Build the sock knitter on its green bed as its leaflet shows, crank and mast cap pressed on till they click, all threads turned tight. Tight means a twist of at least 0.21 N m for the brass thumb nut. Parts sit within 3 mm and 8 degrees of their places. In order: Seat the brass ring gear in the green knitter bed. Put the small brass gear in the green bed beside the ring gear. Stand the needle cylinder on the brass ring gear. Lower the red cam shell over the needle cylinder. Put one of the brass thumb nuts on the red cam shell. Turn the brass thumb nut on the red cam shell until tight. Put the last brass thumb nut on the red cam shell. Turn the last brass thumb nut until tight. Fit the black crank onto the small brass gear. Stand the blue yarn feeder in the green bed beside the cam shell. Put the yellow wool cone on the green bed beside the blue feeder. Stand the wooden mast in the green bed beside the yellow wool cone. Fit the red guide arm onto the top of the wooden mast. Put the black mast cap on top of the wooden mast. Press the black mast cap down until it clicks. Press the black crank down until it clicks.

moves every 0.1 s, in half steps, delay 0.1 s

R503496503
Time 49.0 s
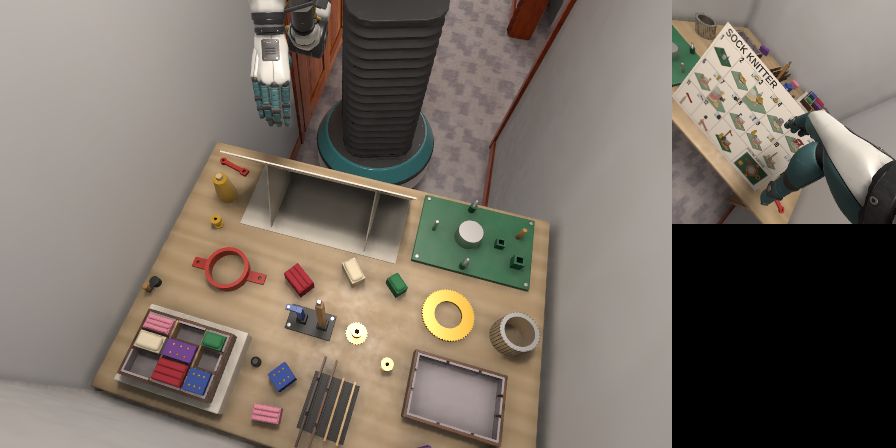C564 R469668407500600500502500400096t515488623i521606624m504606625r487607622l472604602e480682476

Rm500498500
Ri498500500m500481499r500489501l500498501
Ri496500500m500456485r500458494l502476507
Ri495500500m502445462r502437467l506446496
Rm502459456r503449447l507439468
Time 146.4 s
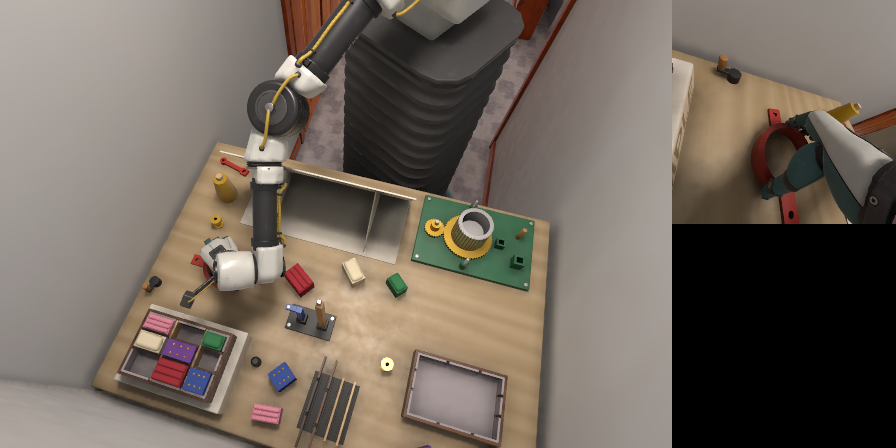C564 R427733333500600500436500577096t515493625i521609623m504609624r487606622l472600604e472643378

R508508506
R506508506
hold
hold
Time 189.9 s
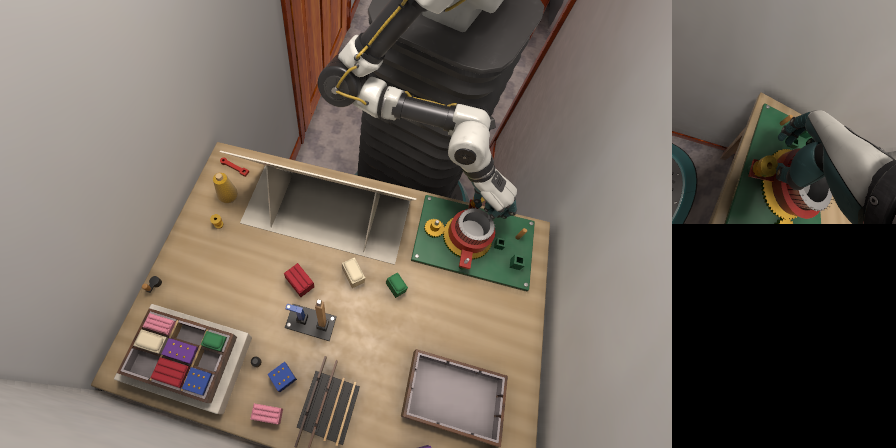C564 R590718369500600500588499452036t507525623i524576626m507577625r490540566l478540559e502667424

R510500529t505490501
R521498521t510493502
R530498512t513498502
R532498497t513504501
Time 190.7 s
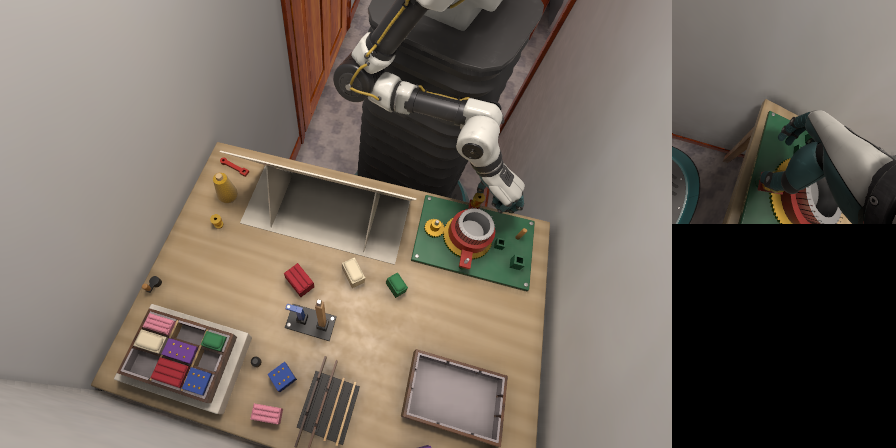C564 R595718370500600501587500451049t527512625i524576626m507577625r490540566l478540559e510672428

R483498476t490512499
R476498487t486509499
R473500498t484501501
R480502505t486493501
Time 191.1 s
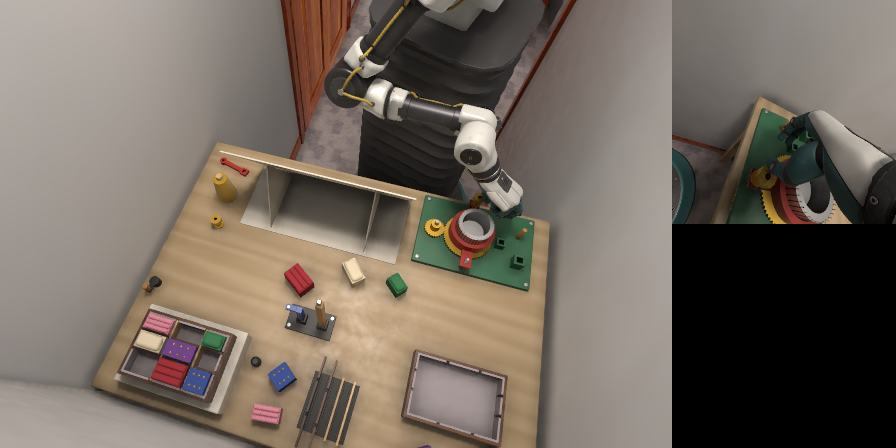C564 R593718367501600500587499451030t523532622i524576626m507577625r490540566l478540559e505669422

R489502506t488487502
Rt492483502
Rt497483502
Rt500487501
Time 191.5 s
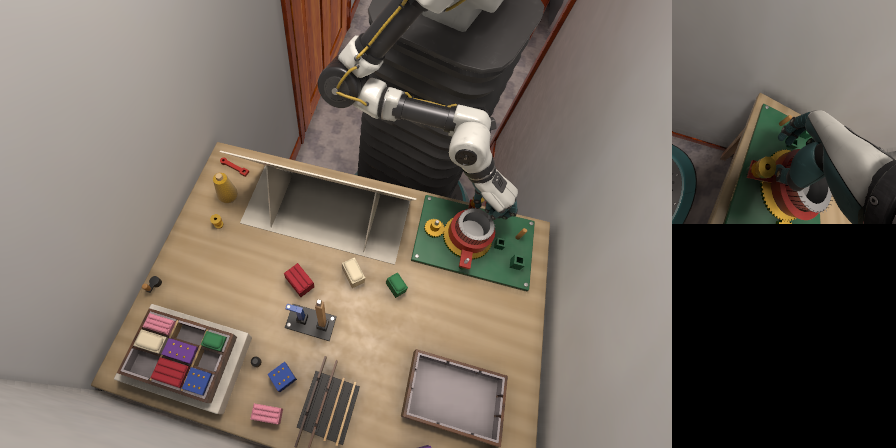C564 R590718367500600500587500451040t508521623i524576626m507577625r490540566l478540559e502667421

R503498504t504495501
R498498512t506502501
R497498521t506504500
R504498526t507504500
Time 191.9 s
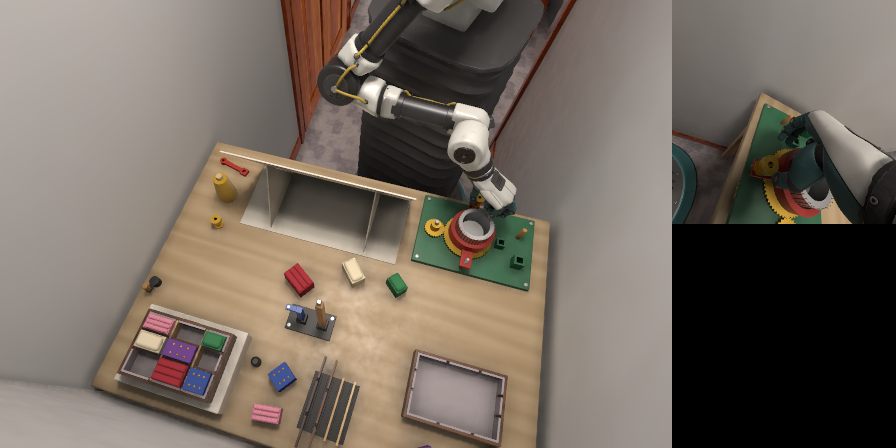C564 R589718369500600500588500452046t510515624i524576626m507577625r490540566l478540559e502667423

R516498526t508503500
R527496518t509505500
R533496507t509507500
R533496493t506510500
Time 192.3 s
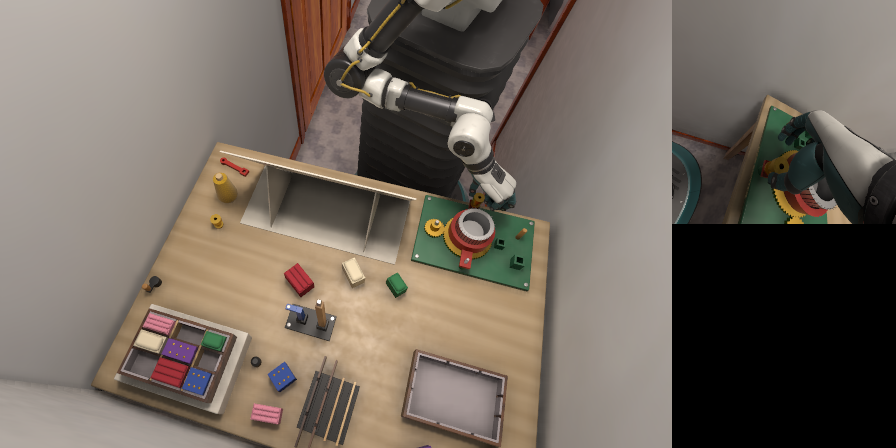C564 R592718373500600500588500452051t517511625i524576626m507577625r490540566l478540559e508670432

R526498482t502511499
R514498474t499511499
R502498471t495509499
R490498473
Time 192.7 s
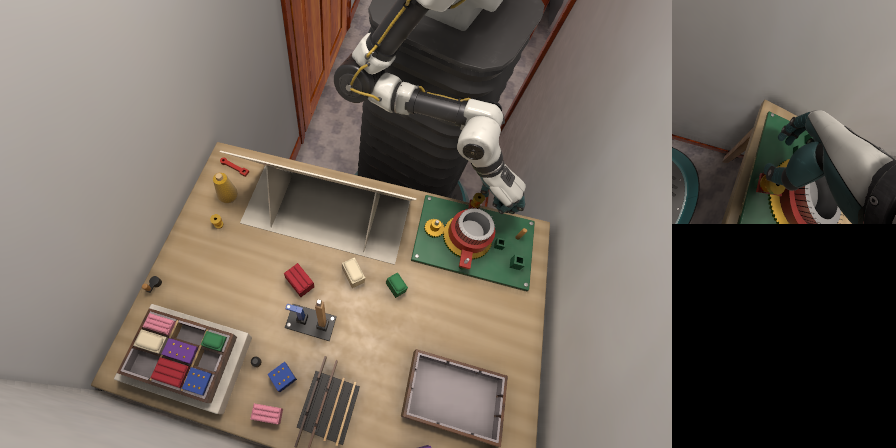C564 R596718370500600500587500451040t525521624i524576626m507577625r490540566l478540559e511672430

R479500481t490500500
R473500494t490496501
R473500508t490492501
R480500519t493488502
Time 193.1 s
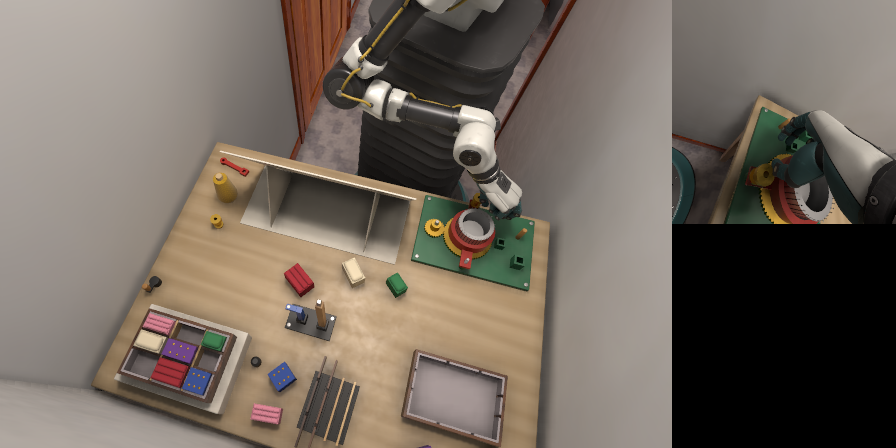C564 R591718367501600500587499452031t513530622i524576626m507577625r490540566l478540559e503667421

R490500528t497485502
R500500530t502485502
R512500529t506488501
R525498519t510493501
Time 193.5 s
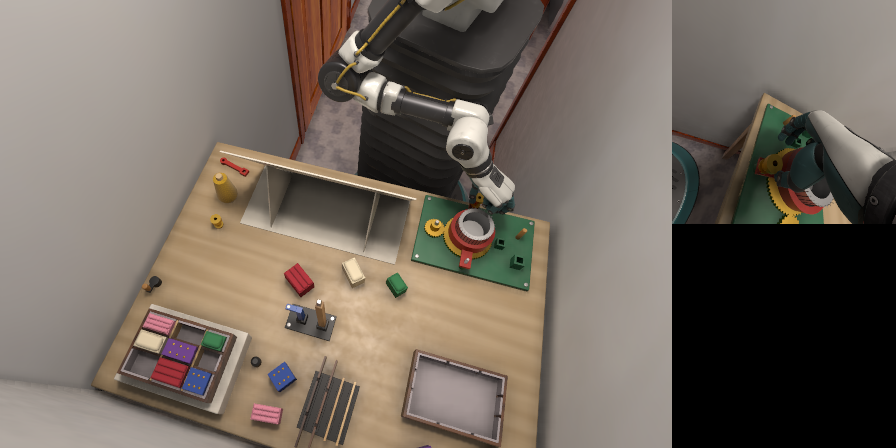C564 R589718371500600500588500452047t506514624i524576626m507577625r490540566l478540559e502667426

R531498508t510499500
R529498494t510504500
R526498484t508510500
R517496475t506515500
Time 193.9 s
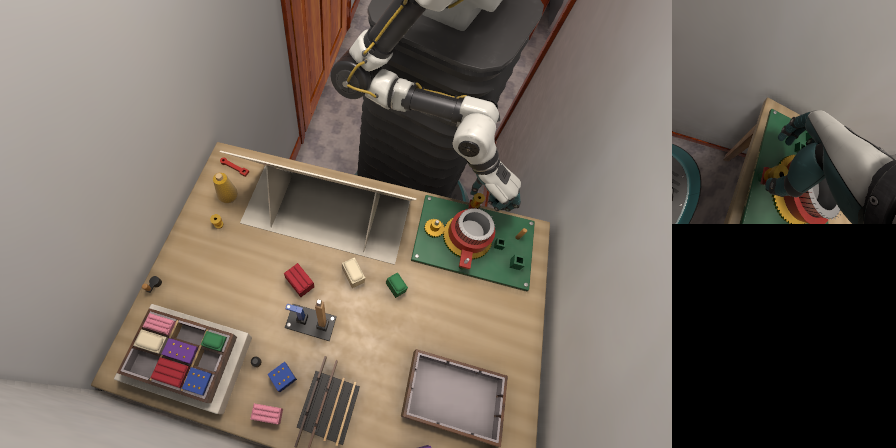C564 R594718372500600500588500452059t515502624i524576626m507577625r490540566l478540559e510671432

R510496470t502519500
R500496472t498523500
R492496475t495527499
R484496484t490530499
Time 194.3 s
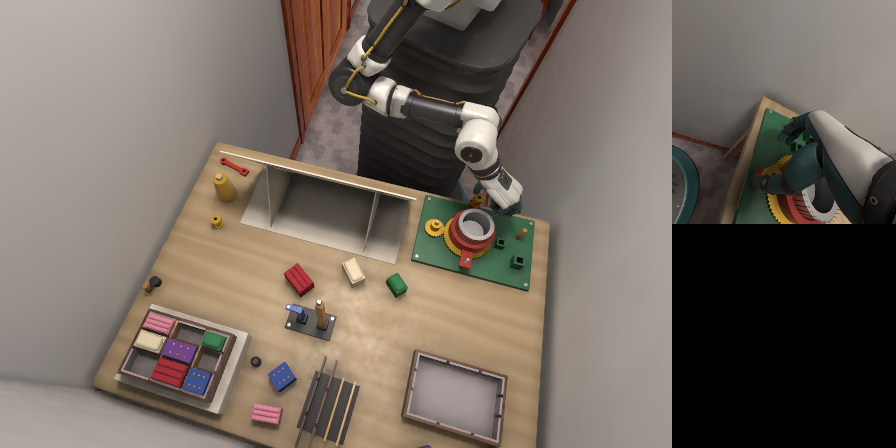C564 R593718369500600501587501451060t531501624i524576626m507577625r490540566l478540559e508671426

R483496494t487531498
R486496504t484530497
R491496509t482527497
R490496516t480524496
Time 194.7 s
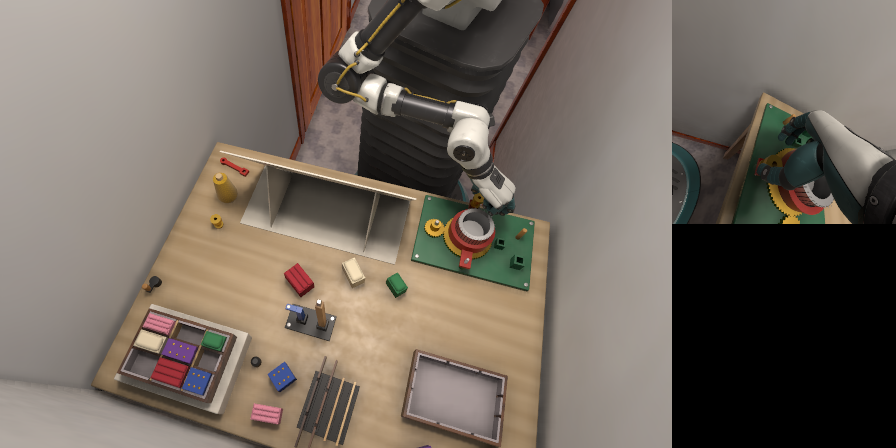C564 R589718370500600501587500451045t532516624i524576626m507577625r490540566l478540559e502667424

R490496514t480520496
R493496507t480516496
Rt478512495
Rt484510495
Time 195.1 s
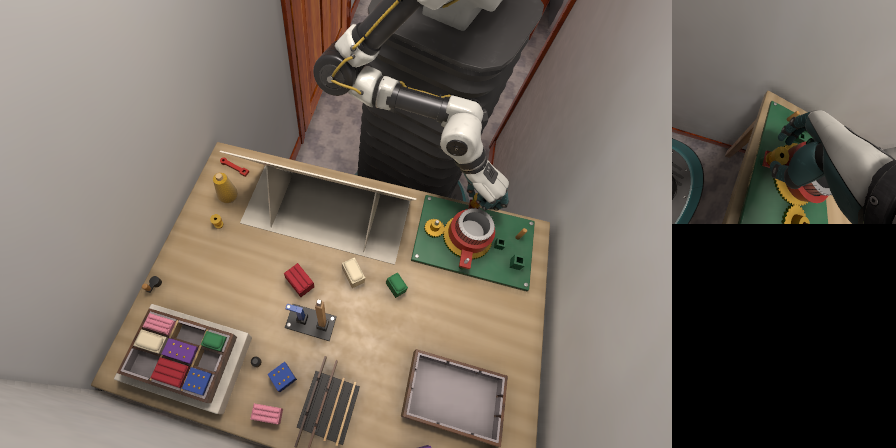C564 R586719374500600500587500451035t514527623i524576626m507577625r490540566l478540559e500665428

Rt492507497
Rt498502499
Rt501498501
R505492503t503496501
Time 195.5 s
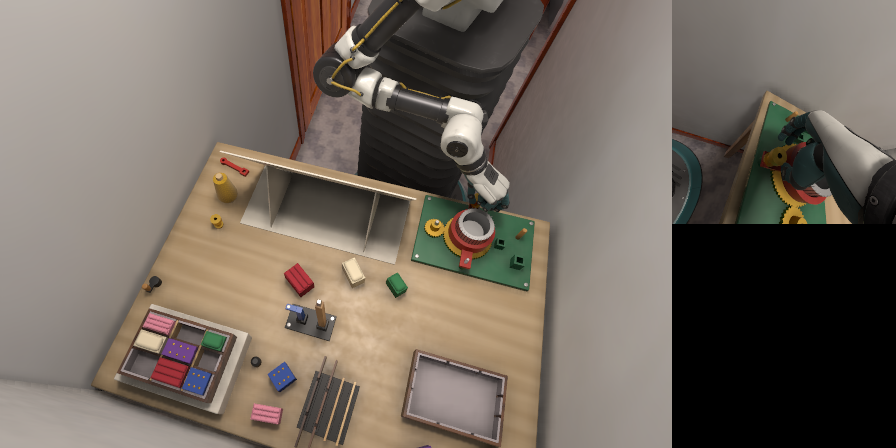C564 R587718373500600500587500451031t501530621i524576626m507577625r490540566l478540559e500665428

R502484502t506495502
R498480502t508494502
R495480505t511493503
R495488507t509493502
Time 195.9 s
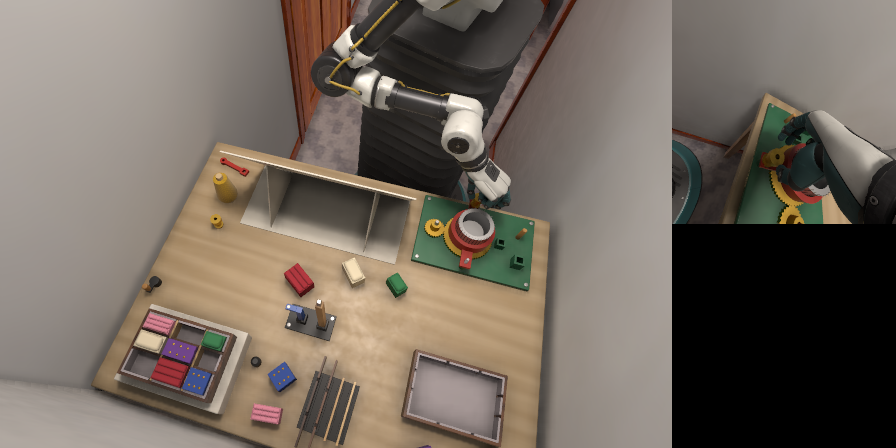C564 R586716373500600500587500452037t508524623i524576626m507577625r490540566l478540559e498664427

R499504504t506495501
R502516502t502497500
R504520501
R502514502
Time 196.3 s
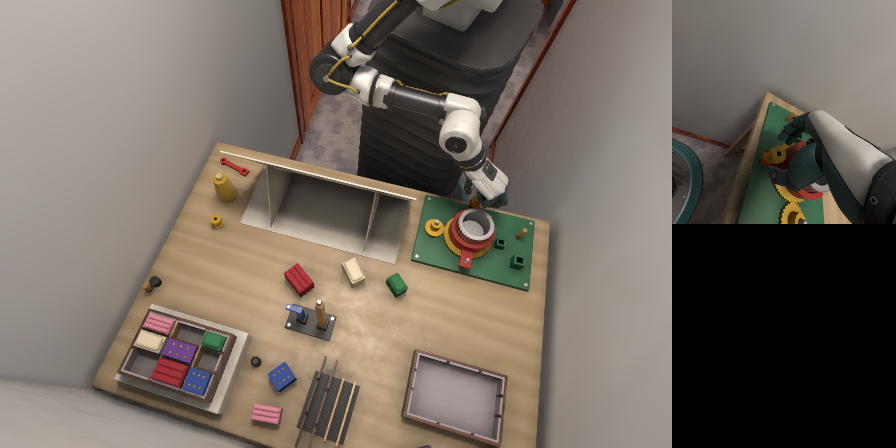C564 R586717374500600500588500452043t515518624i524576626m507577625r490540566l478540559e497663427

R502506500
hold
hold
hold
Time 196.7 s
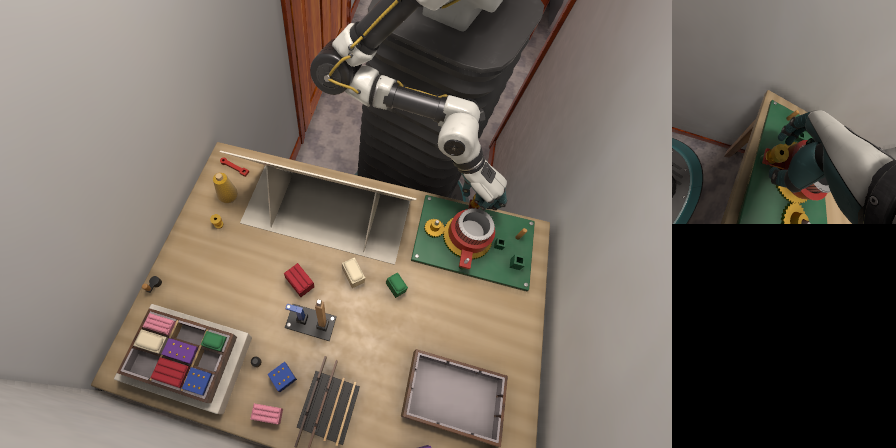C564 R585719374500600500588500452044t515517624i524576626m507577625r490540566l478540559e498663428

Rt500505500i500495500m500496500
hold
Ri500495500m500496500
Rt500502500m500499500
Rt501513497i499493498m500494498r500500498l501500499
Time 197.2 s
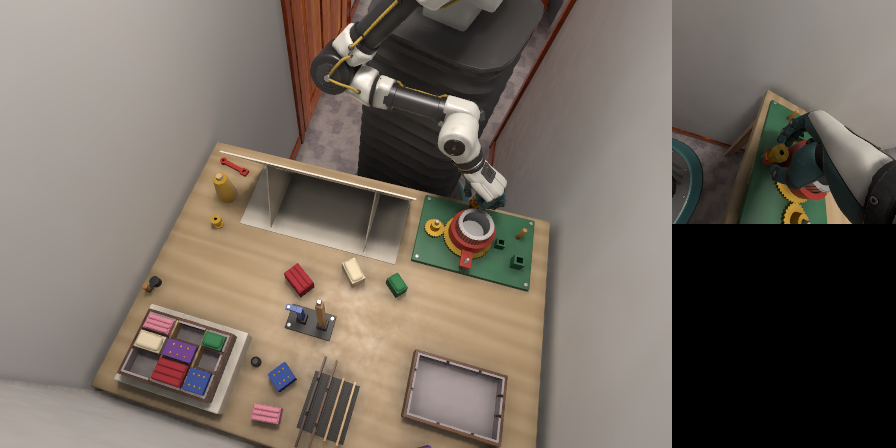C564 R586719374500600500588500452034t515522624i524570626m507572625r490540566l478540559e498664428

Rt500505499i500497499m500498499r500500499l501500500
R502498502500488500500t501515496i499493498m499492498r500500498l500500498
R504496501500466500500t499494502i501504501m500501502r500500501l500499501
R504496499500442500500t500492502
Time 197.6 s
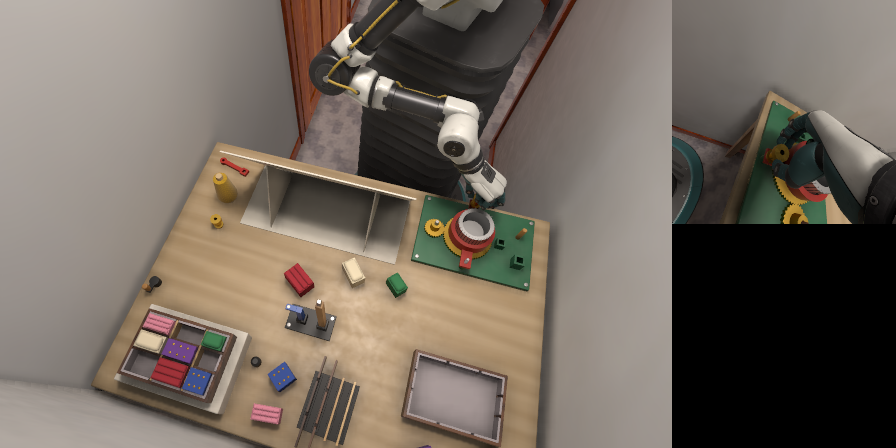C564 R585719374500600500592500461022t515529623i523567624m506567624r490540564l479539558e495661423

R504498499500422500500t499491502i501505501
R502500500500412500500t500496500i500501500
R504498499500408500500t500501500
R504496501500408500500
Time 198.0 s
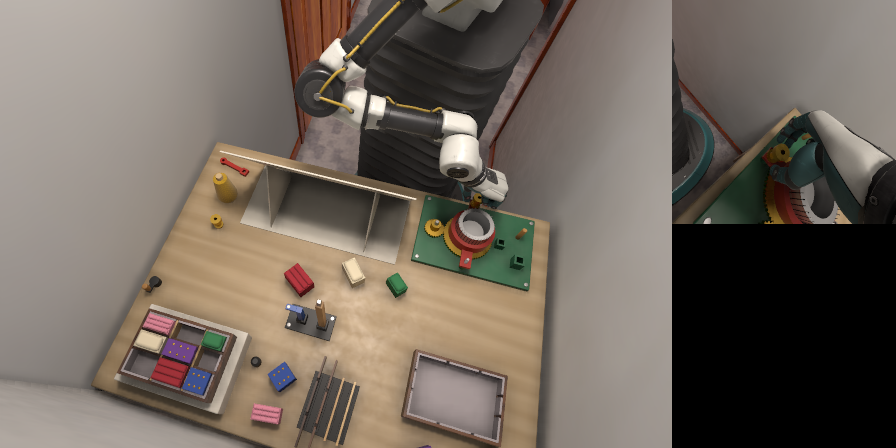C564 R585719374500600500599500510034t515521625i524571625m507570626r490540566l479539560e490652401

R504496501500406500500
R504494501502412500500
R504496501502426500500
R504496501502448500500
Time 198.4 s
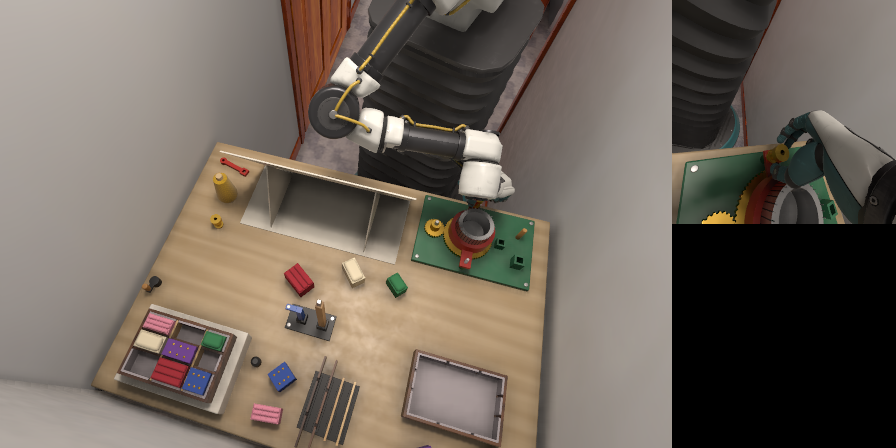C564 R586718374500600499575500566032t515523625i524571625m507570626r490540566l479539560e497649384

hold
R502498502
hold
Rt500506500i500496500m500494500
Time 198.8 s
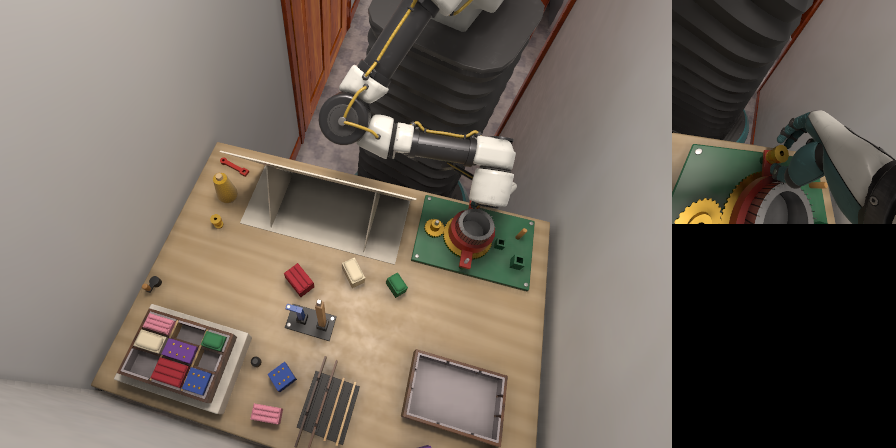C564 R586718374500600500563500578032t515523625i524571625m507570626r490540566l479539560e502654384

hold
Rt500506500i500496500m500494500
Rt500502499i500496500m500499499
Rt500500499i500496500
Ri500495500
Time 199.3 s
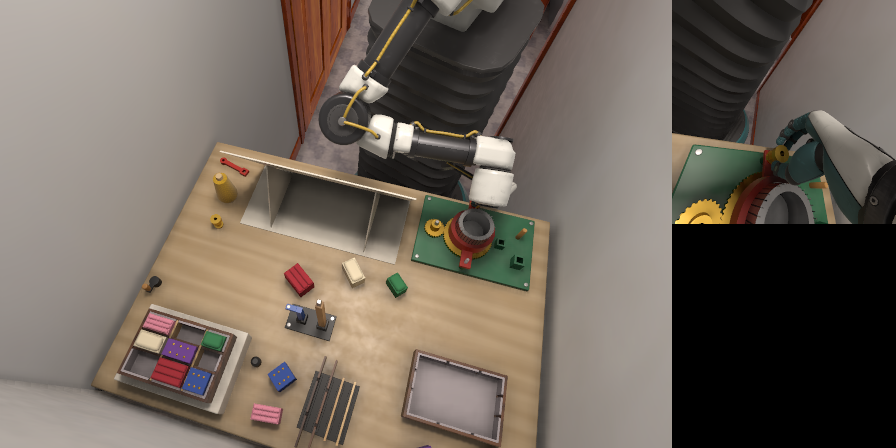C564 R586718374500600500563500578023t515528625i524566625m507566626r490540566l479539560e502654384

Rt500508498i499498499m500495498
Rt502521494i498493497m499489496r500500497l500501498
Rt503526491i498490496m499487495l501500497
Rt503524492i499489497r500500497l501500497
R502496502t503524492i499488497r500500497l501501497
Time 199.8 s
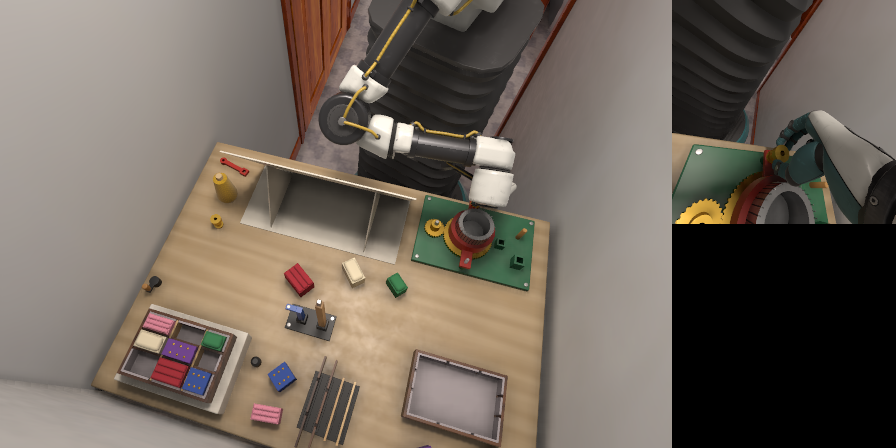C564 R586719374500600500563500578019t515530624i523564625m506564625r490540563l479539557e502654384

Rt503524491i498488496m500488495r500500497l501500497
Rt503525491m500487495r500500497l500500498
Rt503526490r500500497l500500498
Ri498488496l500500498
R502498502500512500500t503527489i498487495m499486494r500501498l500501498
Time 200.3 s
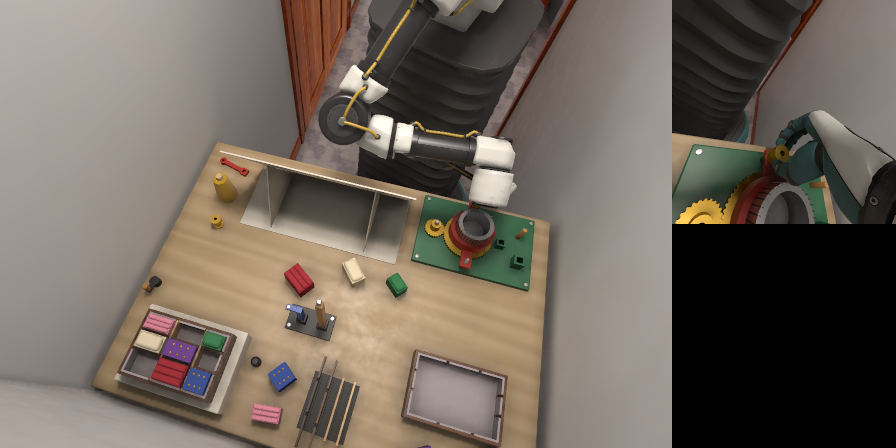C564 R586718374500600500563500578019t515530624i524564625m506564625r490540559l479539554e502654384

R502498502500534500500t503528489r500501498
R502498502498558500500l500501499
R502498502498578500500t503529488i498486495m500486494r499501499l500501499
R502498502500590500500m500485494
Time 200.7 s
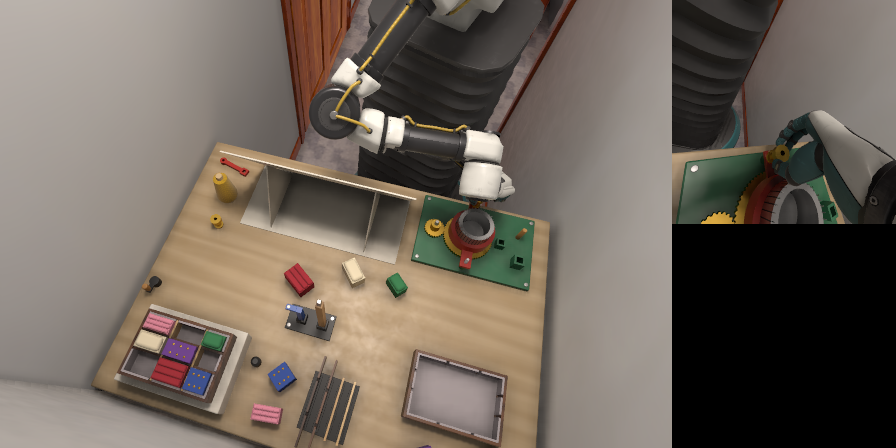C564 R586719374500600499587500550018t515531624i524564625m506564625r490541557l478541552e494647385

R502498502500594500500t504531487i497485495m500484493r499501499l500501499
R502498500500594500500t504532486r500502499
R504498499500596500500i497484494
R504498499498594500500
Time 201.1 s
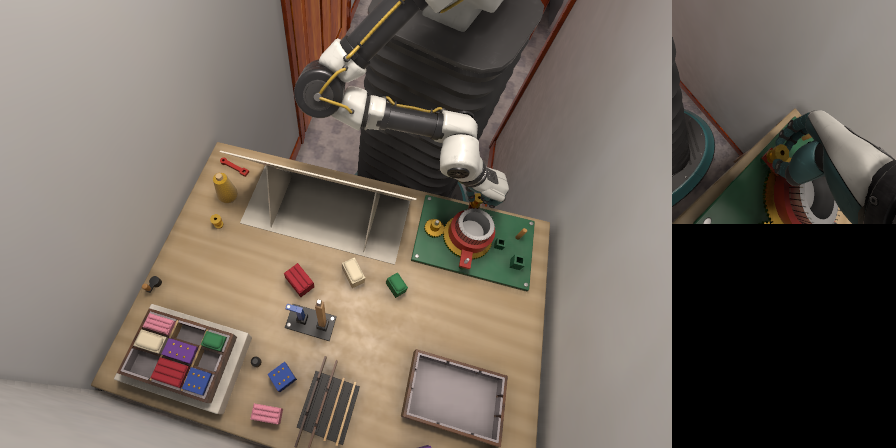C564 R585718374500600501600500495018t514531624i524564625m506564625r490543556l478542551e490651400

R504498499498594502500
R504498497498586502500
R502498498498574502500t512531486i496486495m499482492
R501496496498550502500t515531486
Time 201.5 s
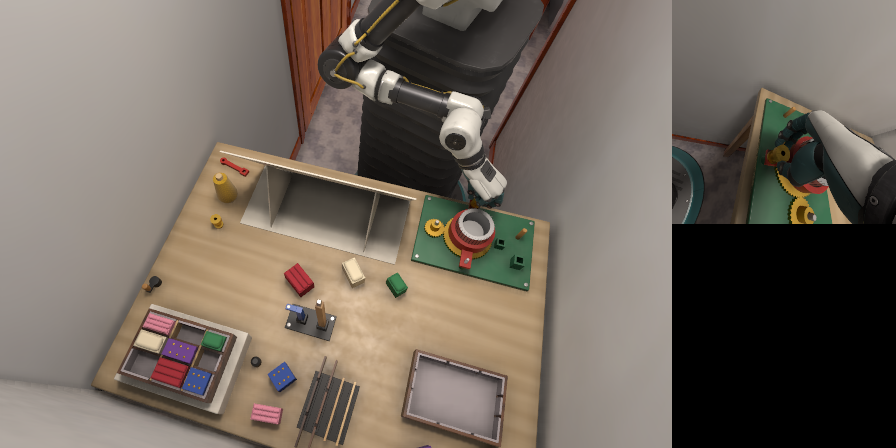C564 R586719374501600500578500437016t506532623i525561624m507565625r490543556l478542551e502666435

R499496496498526502500
Rt518532486
hold
Rt518532486
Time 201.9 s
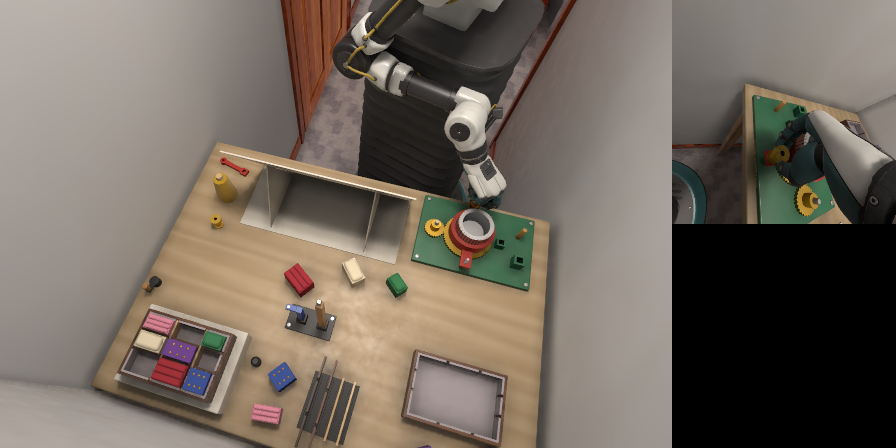C564 R586718374500600500566500425017t507531623i524562624m509565625r490543556l478542551e510669445

Rt509517495i498493498m498490496
Rt499500500i500499500m500499500
Rt499498500i500502500m500502500
Rt499496500i500504500m501504500
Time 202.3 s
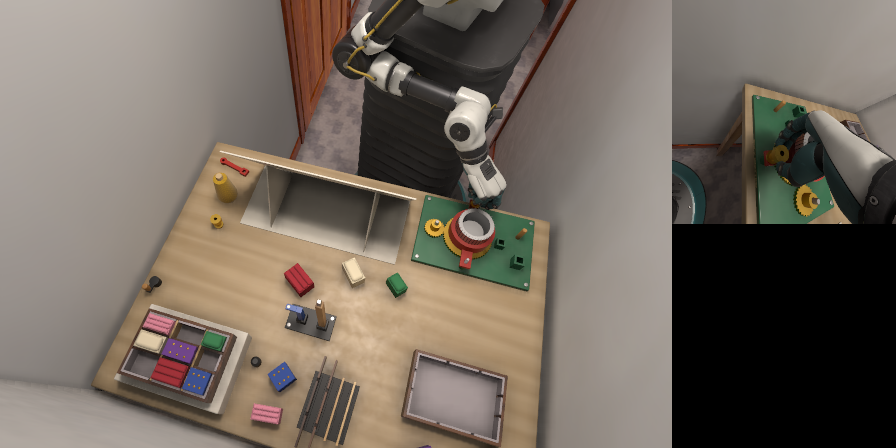C564 R586718374500600500566500425020t507529624i525564625m509566626r490543556l478542551e511669445

Rt502493500i500507500m500507500r500499502l500499501
Rt505493500i499508500m499505500r500497503l501497503
Rt506496501m498502500r500499505l501498505
Rt505499501i499500501m498499500r500499503
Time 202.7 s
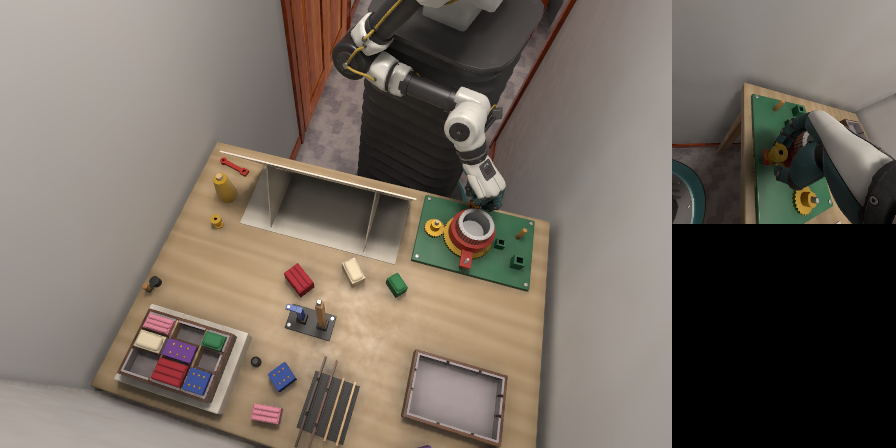C564 R585718374500600500566500425033t510523624i524571625m508572626r490541558l478539553e510669445

R504500501500488500500r500500502l500500502
R504500501500466500500t502501500i500498500r500501503l500501503
R502498500500440500500r500501504
R500498498500420500500l500500503
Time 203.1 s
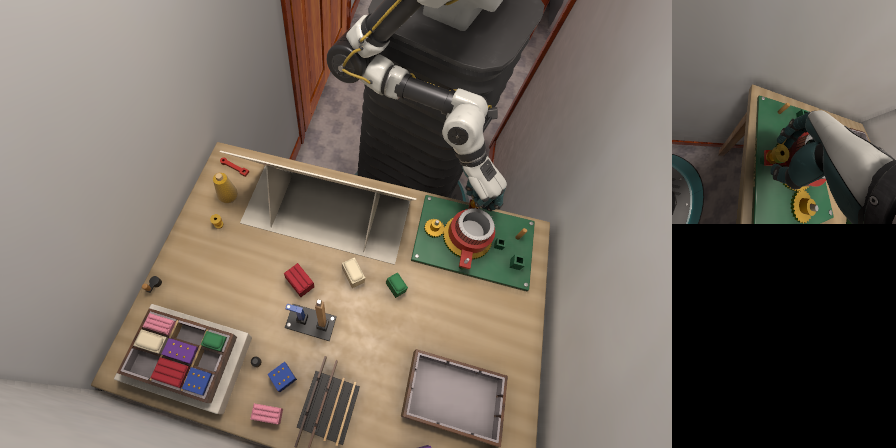C564 R586719374500600499576500435032t514523624i523570625m507571626r490542562l478540557e507668441

R500498500502410500500r500500502
R502498502502406500500r500499501
R504498501500404500500l501500501
R504498501500406500500
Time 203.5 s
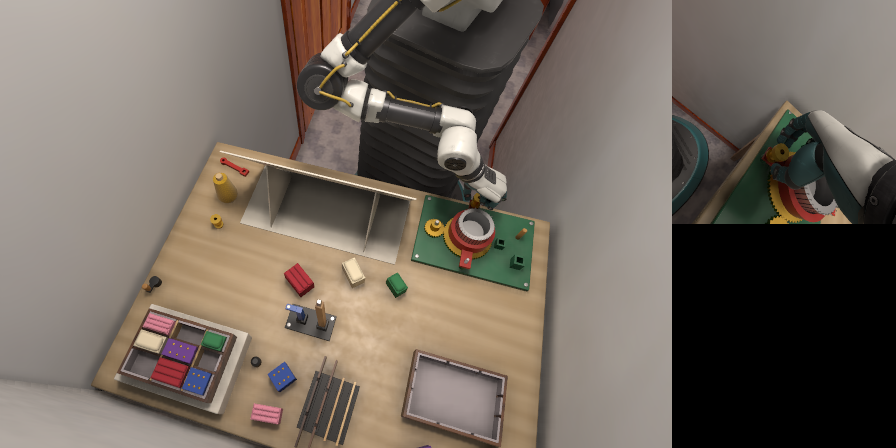C564 R585719374500600500600500493032t515523624i523570625m507571626r490541565l478539559e491656410

R504496501502406500500r500499501
R504496501502406500500
R504496501502412500500
R504496501502426500500
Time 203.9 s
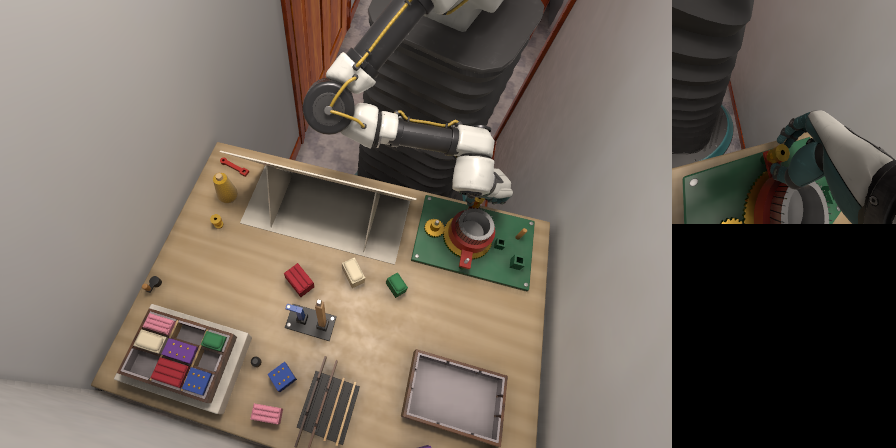C564 R586719374500600499583500555032t515523624i523570625m507570626r490540566l479539560e494647386

R502496502502448500500
hold
R502498502500494500500
hold
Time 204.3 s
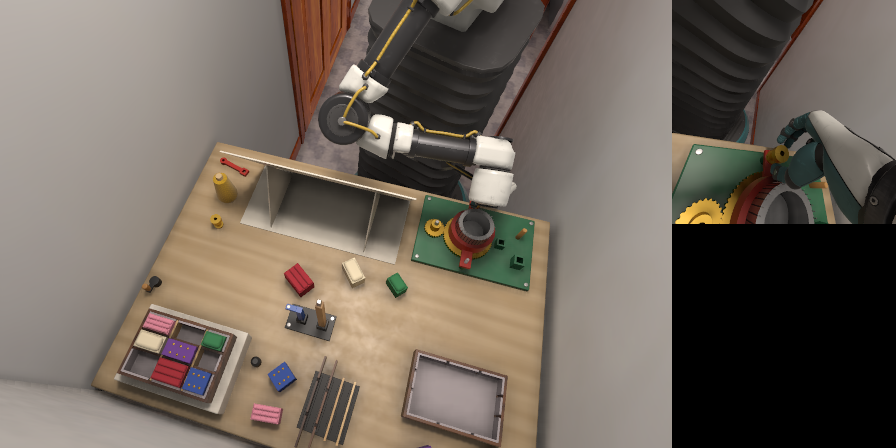C564 R586718374500600500563500578032t515523624i523570625m507570626r490540566l479539560e502654384

Rt500504500i500496500m500494500
hold
Rt500504500i500496500m500494499
Rt500504500i500496500m500494499
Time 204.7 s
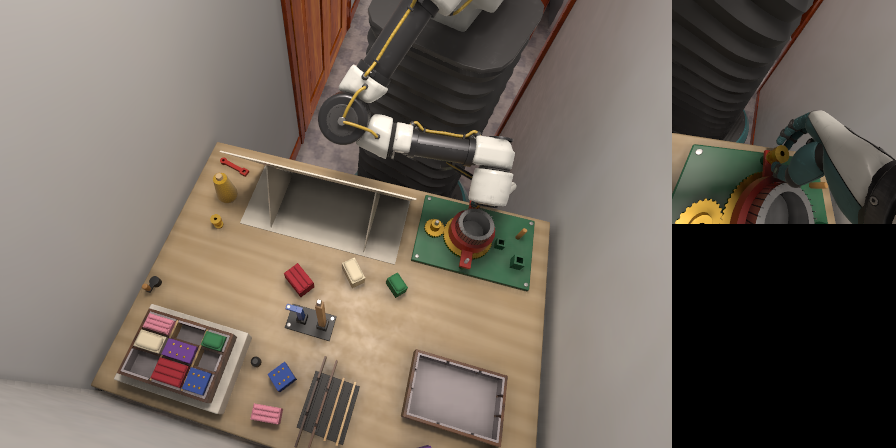C564 R586718374501600500563500578025t515526624i523567625m507566626r490540566l479539560e502654384

Rt500499500i500496500m500499500
Ri500496500
Rt500501500i501500500m499499500
Rt501515496i499495498m499492497r500500499l500500499
Rt503527491i498489496m499487494r500500497l500500497
Rt503530489i498486495m499485493
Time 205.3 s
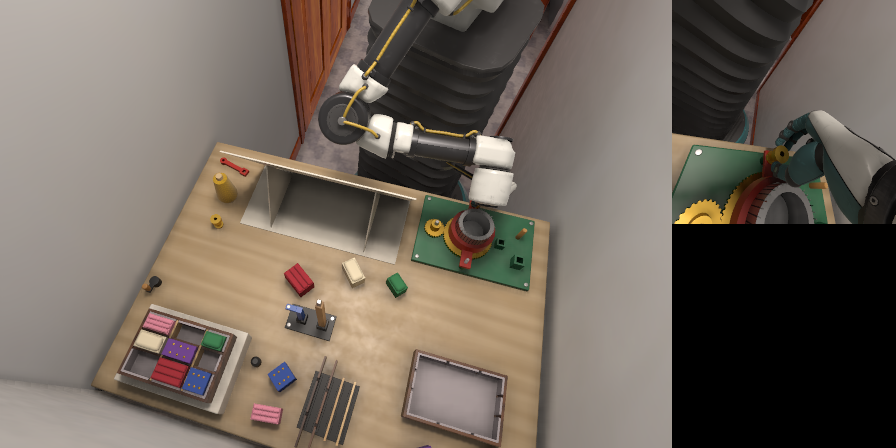C564 R586718374501600500563500578021t515527624i524564625m506564626r490540566l479539560e502654384

Rt502525491i498488496m499486494r500500497l501500497
Rt501522492m500487494r500500497l501501498
Rr500500497l501501498
Rr500500497l500500498
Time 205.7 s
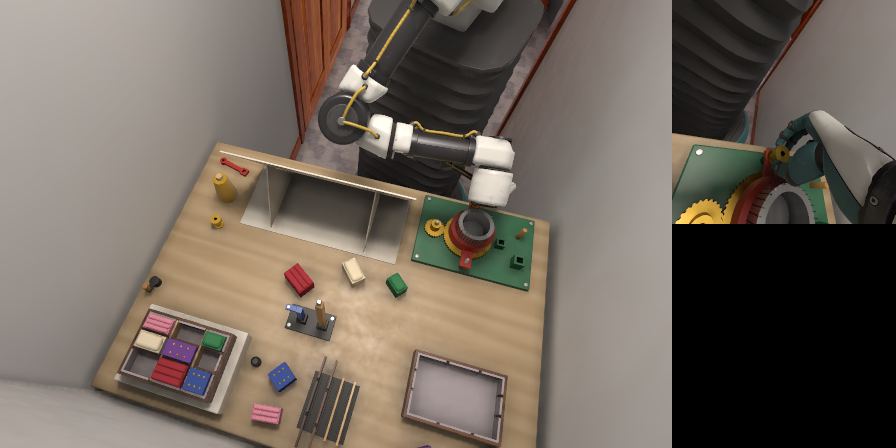C564 R586718374501600500563500578018t515530624i523563625m506564625r490540562l479540556e502654384

hold
R502498500500516502500t501523492i499489497m499487495r500501497l500500498
R502498500500544502500
R502498500498566500500
R502498500498576500500t503524491r499501498l500501498
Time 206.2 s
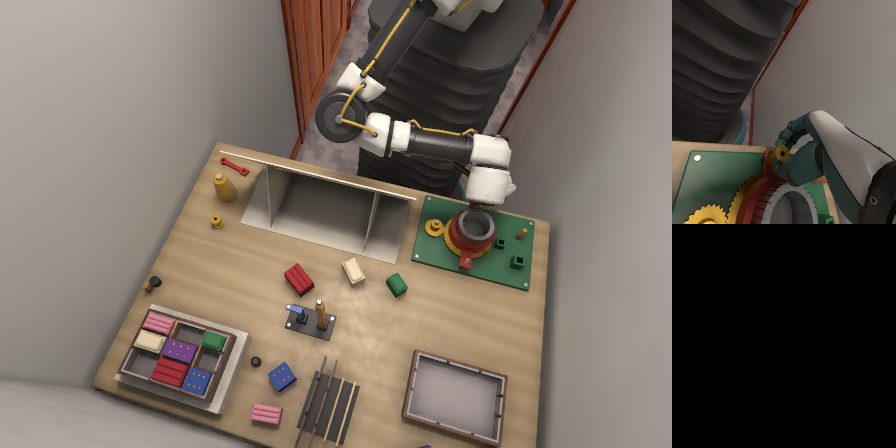C564 R586719374500600500573500569018t514530624i524562625m506564626r490541558l479540553e499651384

R504498497500562498500t507527490i497489496m499483492
R505498495500532498500t511530488i497488495m499479490
R505498495t513531487m498478489r500502499l500501499
Rt514531487
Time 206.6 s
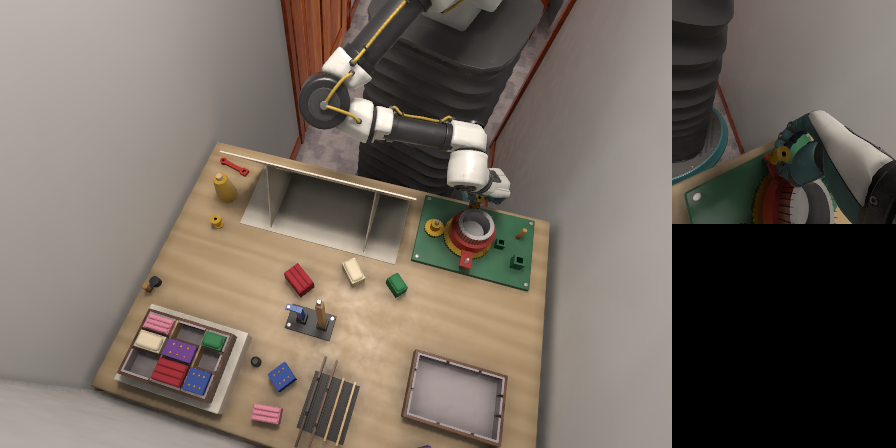C564 R585718375501600501593499535017t507531623i524559624m507566626r490542556l478541551e492646388

Rt515531487
R505498495498520502500t516540479i496482492m500476487
R506498497498552502500t516542477i496480491m501475487
R504498497498558500500
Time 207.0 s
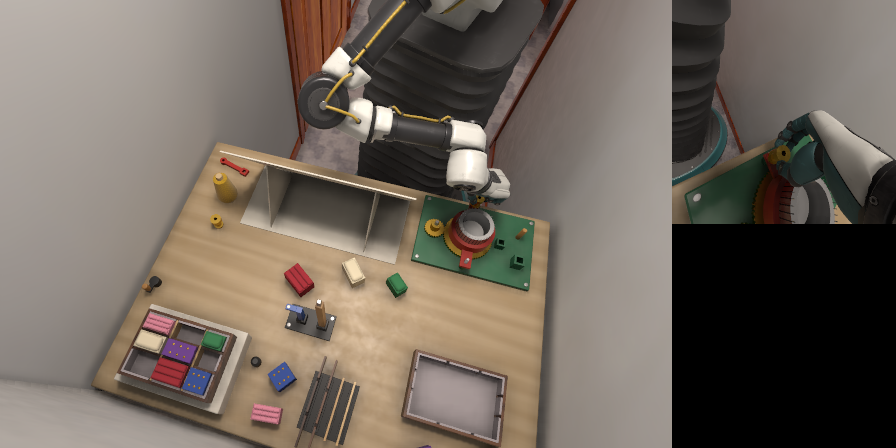C564 R585719374500600501595500531015t508532623i525560624m505564625r490543556l478542551e492647389

R502498500498536500500t517542476i493481491m496473486
hold
Rt522541476m497472484
hold
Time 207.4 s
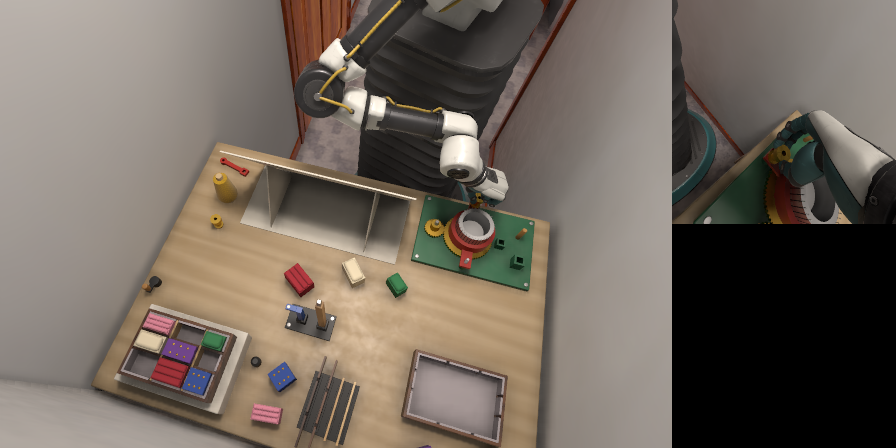C564 R585719375500600500600500506013t505533622i525559624m506565625r490543556l478542551e490651399

Rt513523492i497490496m500485494
Rt499500500i501499500m501500501
Rt499498500i501501500m501502501
Rt499496500i500503500m501504500
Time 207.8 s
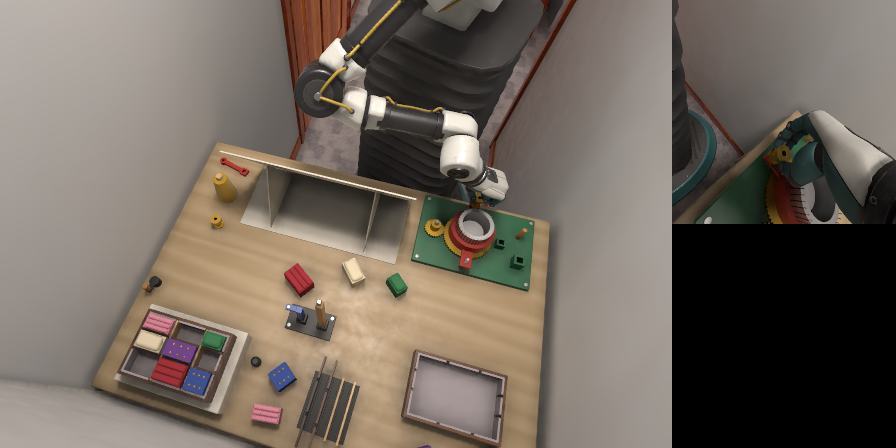C564 R585718375500600500600500506015t505532622i526560624m505565626r490543556l478542551e490651399

R503498495t503491500i500508500m501507499r500499502l500499501
Rt507492501i498510500m501507499r500496504l501497503
Rt508495501i498509500m500502499r500499505l500499504
Ri497504501m500498500r500499503l500499503
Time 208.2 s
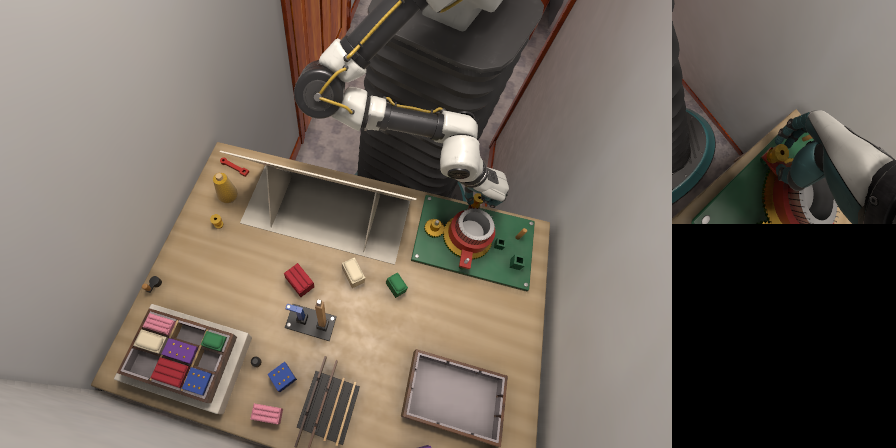C564 R585718374500600500600500505030t508524623i526567625m506572625r490542557l478541552e490651399

R505498503500482500500t504500501i499500501r500501505l501499506
R505498503500450500500
R504498499500444500500
R502498498500466500500r500500502
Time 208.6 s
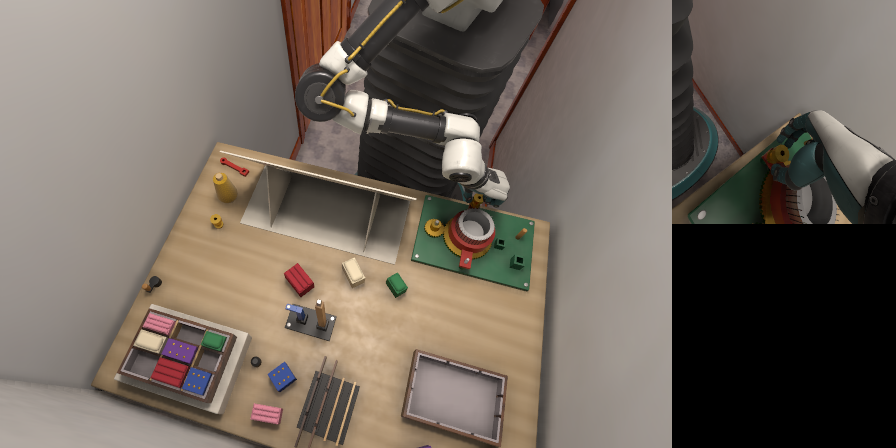C564 R586718374500600500598500520033t514523624i524571626m506571625r490541563l479539558e491649394

hold
Rr500499501
Rt501505500i500494500m500495500r500499501
hold
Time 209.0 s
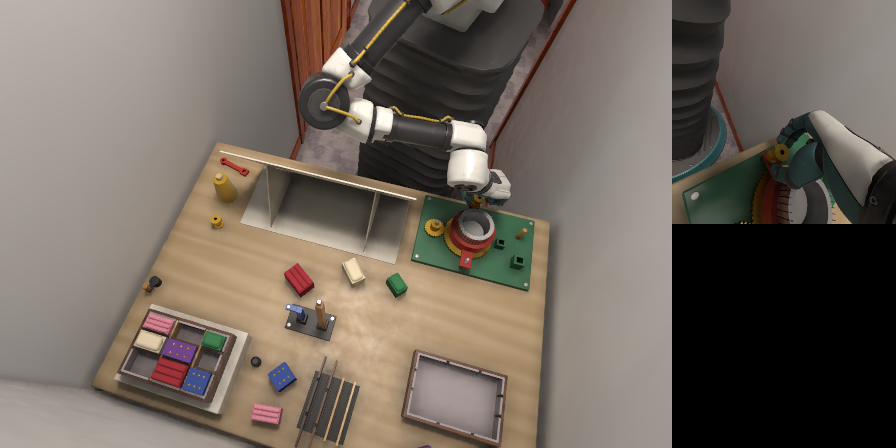C564 R585718374500600500594500534032t514523624i524571626m506570625r490541565l479539559e492647388

Ri500494500m500495500
Rt500504500i499496499m500500499
Ri499499499
Rt500501500
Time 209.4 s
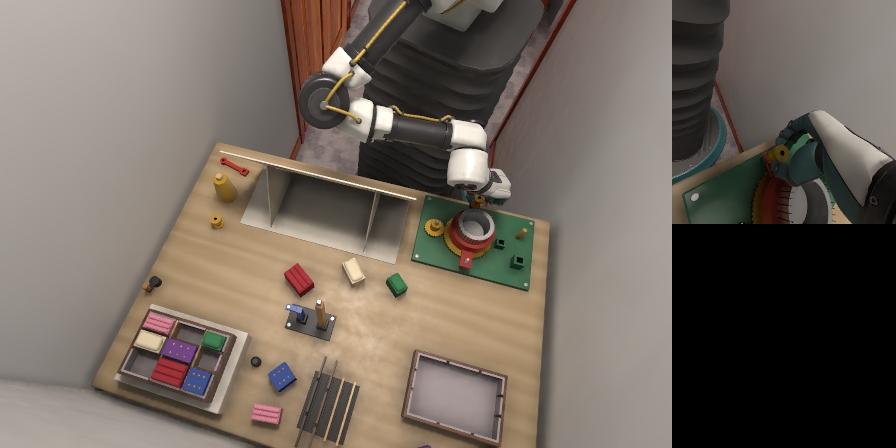C564 R586718374500600500594500534023t515528624i524565626m506567626r490540566l479539559e492647388

Rt501516495i499489497m500490497r500500499l500501499
Rt504533486i497479493m499481493r500500497l500500498
Rt505538481i496476491m499479491l501500497
Rt504531486i497481493m500484493r500500497l501500497
Rt505535483i497480492m500483492r500500497
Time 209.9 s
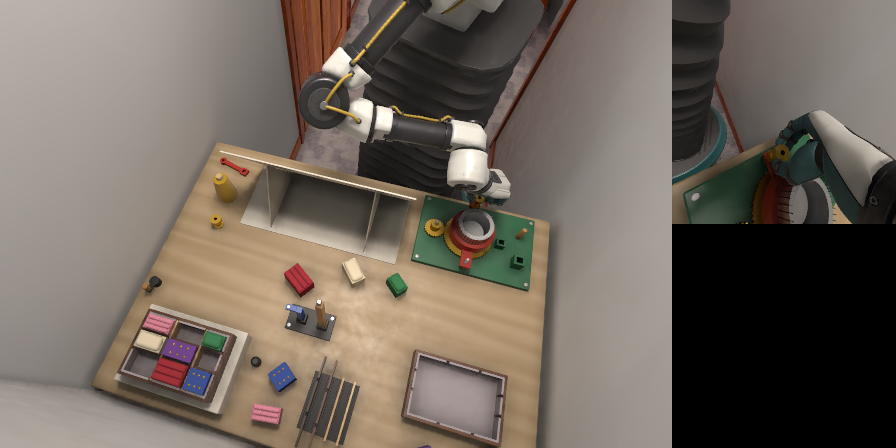C564 R585719374500600500594500534017t515531624i524564625m505564624r490540564l479539557e492647388

Rt506539480i497477491m500480491r500500497l500500498
Rt504532485i496481493m499483493r500500497l500500498
Rt504530486i496482493m499484493r500500497l500500498
Ri495483494l500501498
